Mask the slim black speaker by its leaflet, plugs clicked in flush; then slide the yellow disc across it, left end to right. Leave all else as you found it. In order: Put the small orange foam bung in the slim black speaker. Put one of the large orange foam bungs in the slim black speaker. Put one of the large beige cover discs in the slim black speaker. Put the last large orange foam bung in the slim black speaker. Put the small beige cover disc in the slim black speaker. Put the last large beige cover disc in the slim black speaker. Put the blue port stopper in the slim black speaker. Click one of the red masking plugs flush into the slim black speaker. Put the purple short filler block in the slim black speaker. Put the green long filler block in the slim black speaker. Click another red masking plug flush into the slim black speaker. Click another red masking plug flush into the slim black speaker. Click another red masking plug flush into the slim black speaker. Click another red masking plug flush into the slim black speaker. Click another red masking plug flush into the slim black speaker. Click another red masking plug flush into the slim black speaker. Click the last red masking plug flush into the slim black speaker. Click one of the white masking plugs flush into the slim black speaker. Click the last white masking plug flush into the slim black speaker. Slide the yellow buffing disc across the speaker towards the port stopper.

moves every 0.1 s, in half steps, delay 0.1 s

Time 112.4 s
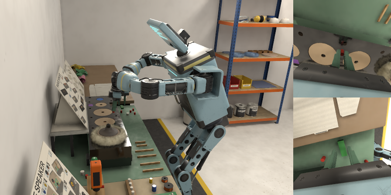C520 R455702760500600500597500524034e506616809 L453666645487599497525500403012e507609586

R503514495500496500500
R503518495
R503518497
R500516500
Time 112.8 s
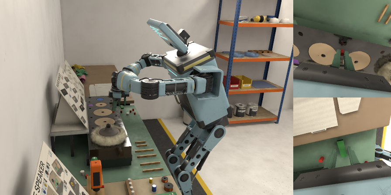C520 R455705759500600500596500526034e506617809 L453666645487599497525500403012e507609586

R500510500
R500504500
R500502500
R500502500500498500466
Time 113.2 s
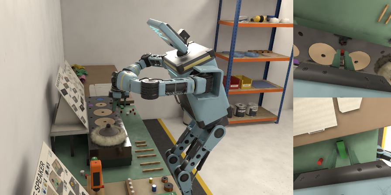C520 R455707759500600500597500526034e505618808 L453666645487599497525500403012e507609586

R500500500
hold
hold
R500496500
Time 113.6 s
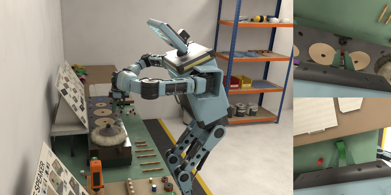C520 R455707759500600500596500527019e505618808 L453666645487599497525500403012e507609586

R500472500
R500444498
R497418493
R498406483
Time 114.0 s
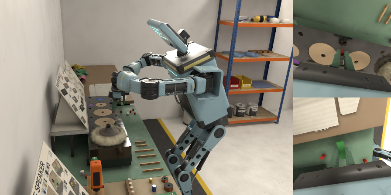C520 R455699759500600500596500527019e507616809 L453666645487599497525500403012e507609586

R495404470
R490410455e478474487
R488420440
R485430426500502498500
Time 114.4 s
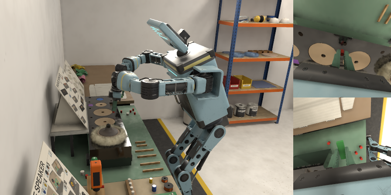C520 R454678751499600500596501527019e506611809 L453666645487599497525500403012e507610586

R481446415
R478462409
R479480405
R479490398e441490428
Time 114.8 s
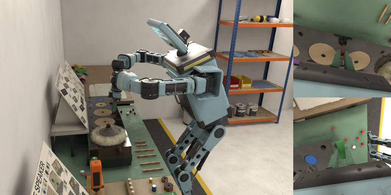C520 R450668733500600500597500526019e494608799 L453666645487599497525500403012e507610586

R479498398e443492421
R476500400500502502500e449498418
R478504400e456502418
R479508405e461504415
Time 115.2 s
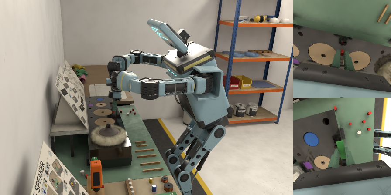C520 R445667710500600500597500525019e481607781 L453666645487599497525500403012e507609586

R486520429e474510436
R490528456
R496522483498502500500
R499508496
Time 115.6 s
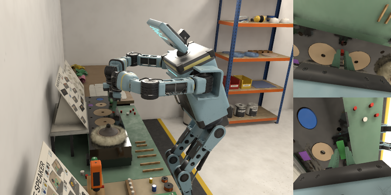C520 R442672697500600500597500525019e475609767 L453666645487599497525500403012e507609586

R500500500500500500500
hold
hold
R499506498
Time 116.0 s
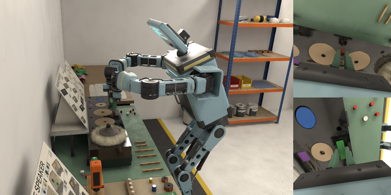C520 R442672697500600500597500524019e475610766 L453666645487599497525500403012e507610586

R499514498
R499518498
R500516498
R500510500
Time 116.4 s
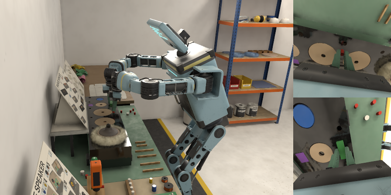C520 R442675696500600500597500524019e475611766 L453666645487599497525500403012e507610586

hold
hold
R502502500
R502498500
R500496500
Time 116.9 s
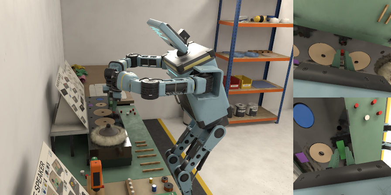C520 R442675696500600500597500524019e475611766 L453666645487599497525500403012e507610586

hold
R500502500
R500508500
R500508500
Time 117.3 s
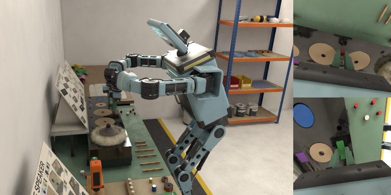C520 R442675696500600500597500524019e475611765 L453666645487599497525500403012e507610586

hold
hold
R500500502500498502510
R500500502500498502509
R500500500500500500500
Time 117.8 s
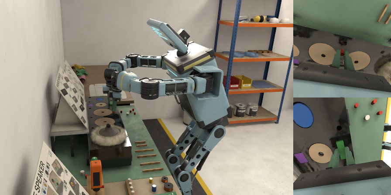C520 R442676696500600500597500525025e475611766 L453666645487599497525500403012e507610586

hold
R500498498
R502484500
R502472500
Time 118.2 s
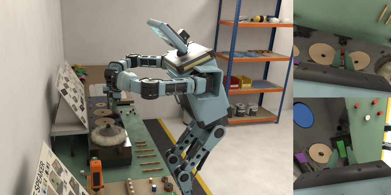C520 R442676696500600500597500525028e475611766 L453666645487599497525500403012e507610586

R500478502
hold
hold
hold
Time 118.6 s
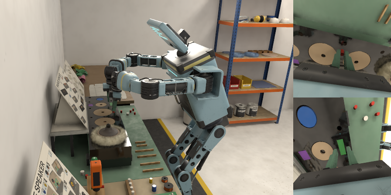C520 R442672696500600500597500525028e475610766 L453666645487599497525500403012e507610586

R519496523500510500500 L482496471
R538494548500522500500e520490554 L467490439
R550496567500532500500e530490573 L457488420
R558500575500536500500e540496583 L451490410
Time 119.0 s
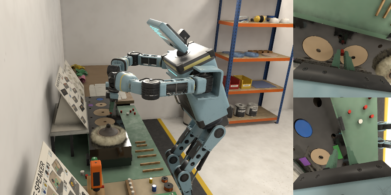C520 R447671703499600500599501514028e477609772 L448665637487599497525500403012e508609584

R561508580500536498500e546502583 L448494406
R559512580500536498500 L448492408
R559530580500538498500 L450498408498500501500
R560544578500536500500 L452500408
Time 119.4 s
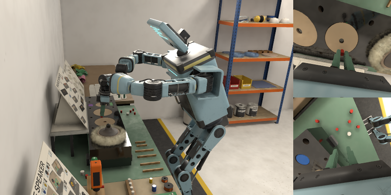C520 R460673720499600500599501486028e487609790 L437663617487599498525501403012e511609579

R554554575500534500500 L456500418
R551564570500532498500 L463506430
R548572565500530498500 L477524460
R544574558502528500500 L491540486
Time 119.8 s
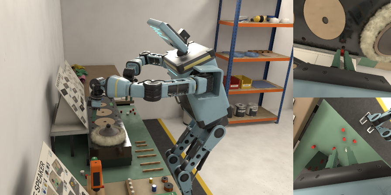C520 R472685736500600500592500462028e500613805 L428664600487599497525501403012e510610581

R535572545502522500500 L498530500
R522562530500514500500 L500510500
R509538514
hold
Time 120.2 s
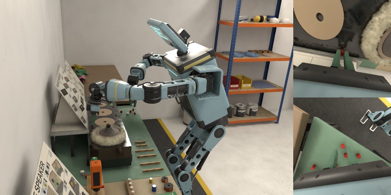C520 R479700745500600500586500449028e509617811 L428669599486599497525500403012e510613581

R500500500
hold
R500502500 L500502502
R502508499 L501506502
R502514499 L501512502
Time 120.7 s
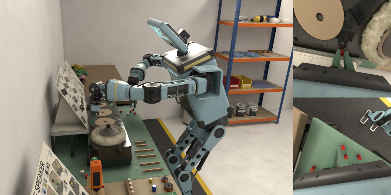C520 R479701745499600500586501449028e509618811 L428669600486599497525500403012e510613581

R502520499 L500512500
R500520498e491500494 L500512500e498498500
R500514500 L500516500
R500508500 L500518500
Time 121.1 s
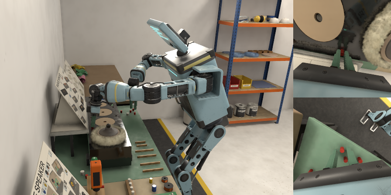C520 R479705745500600500586500449028e508619810 L428672600486599497525500403012e510613581

R500504500 L500512500
hold
hold
L500506500
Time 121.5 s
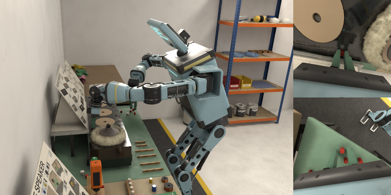C520 R479705745500600500586500449028e507619809 L428674600486599497525500403012e510614581

hold
hold
R500500500500500500472 L500502500500500500511
hold
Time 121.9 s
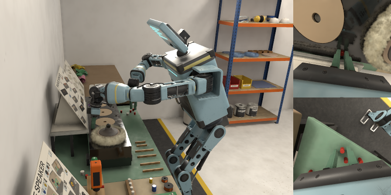C520 R479705745500600500586500449028e507619809 L428674600486599497525500403014e510614581

hold
hold
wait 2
L494490499
L486472499
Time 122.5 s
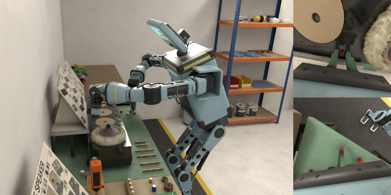C520 R479705745500600500586500449012e507619809 L428674600486599497525500403024e510614581

L486468499500500500476
L492484500
L498498500
hold
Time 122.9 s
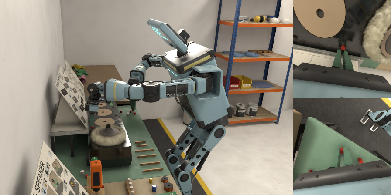C520 R479705745500600500586500449012e507619809 L426670600486599497525500403001e508612584

L500508500
L500520500
L500528500
L500528500
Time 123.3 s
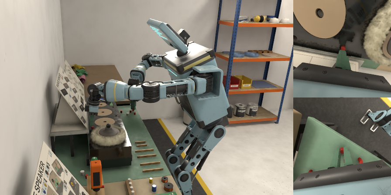C520 R479705745500600500586500449012e507619809 L426672600486599497525500403000e508613584

R500496500 L500524500
R500488500 L500528498
R498478500 L500528498
R498470500
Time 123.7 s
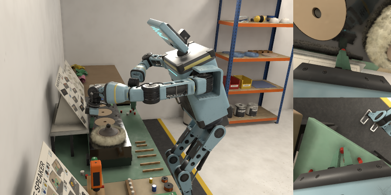C520 R479704745499600500586500449012e508618810 L426675600486599497525501403000e508615585

R498472500500502498500 L500506498499500498530
R497478497 L500482498
R498486500 L500468500500500500500
L500474500
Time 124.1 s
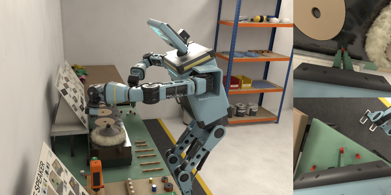C520 R479698745500600500586500448012e509617811 L426674600487599497525500403015e508615585

L502492500
hold
hold
hold
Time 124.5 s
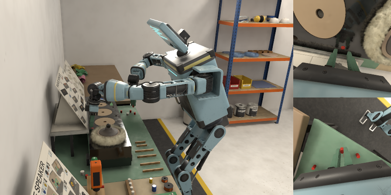C520 R479698745500600500586500448012e509616811 L426670600486599497525500403030e508613584

hold
R492472492500502500500 L503464497
R480444481500506500500 L507430487e508458483
R466430469500512500500 L522416468
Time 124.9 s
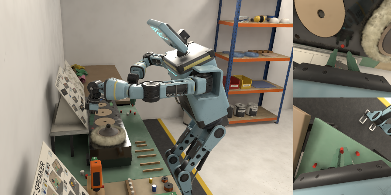C520 R478693744500600500585500447012e509616811 L426665599486599497525500403030e508612584

R455430463500518500500 L540426446
R447434455500520500500 L552442428
R442438451500522500500 L558458421
R438444448500524500500e446476452 L554478427
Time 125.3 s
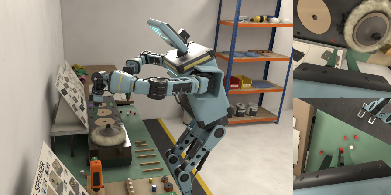C520 R467679735500600500577500436012e501612806 L435650587486599497525500403030e516603571

R437450446500524500500e445478446 L545490441e545492449
R433460445500524500500e446486440 L526498467
R429470442500526500500e448490434 L509498490
R427486442500528500500e451494431 L500502500
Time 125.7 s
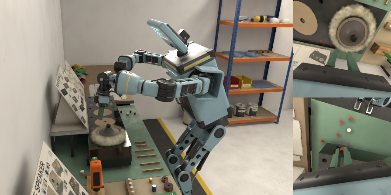C520 R453669723500600500564500423012e489608794 L443648576486599497525500403030e525602560

R431496443500526502500
R450512459500518502500
R471522477500512502500
R488518491
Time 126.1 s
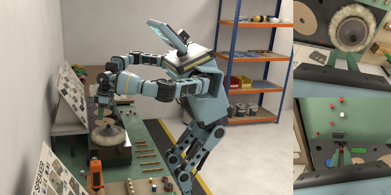C520 R441669713500600500550500413012e480608780 L443648576486599497525500403030e525602560

hold
hold
hold
R500508500
R501514502
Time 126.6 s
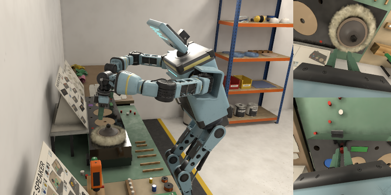C520 R440670712500600500549500413012e479609778 L443648576486599497525500403030e525602560

R502514500
R500510500
R498514500
R500520500
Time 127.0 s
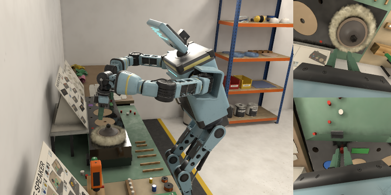C520 R440673712500600500549500413012e480611778 L443648576486599497525500403030e525602560

R500514500
hold
hold
R502506500500500500512
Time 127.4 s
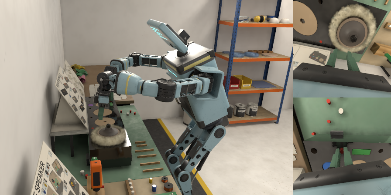C520 R440675712499600500549500413012e479612778 L443648576486599497525500403030e525602560

hold
hold
hold
R498488500
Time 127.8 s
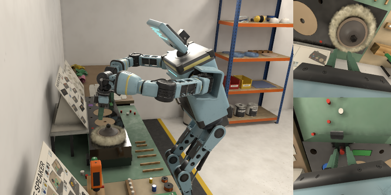C520 R440676712499600500549500413024e480612778 L443648576486599497525500403030e525602560

R498470500
R500468500500500500476
hold
R500498502 L500500500
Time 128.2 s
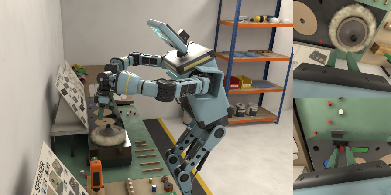C520 R440671712499600500549500413016e480610778 L443648576486599497525500403030e525602560

hold
hold
hold
R500506500
R500520500
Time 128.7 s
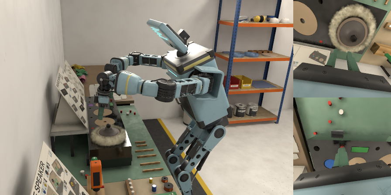C520 R440671712499600500549500413000e480610778 L443648576486599497525500403030e525602560

R500528500
R500530500e499506496
R502530500500500498500
R502526500
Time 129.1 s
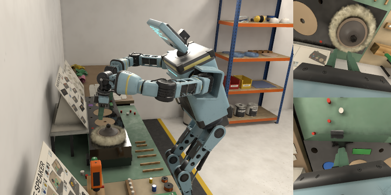C520 R439675712499600500549500413000e480611778 L443648576486599497525500403030e525602560

R502526500
hold
R502506500500500498530
R502480500
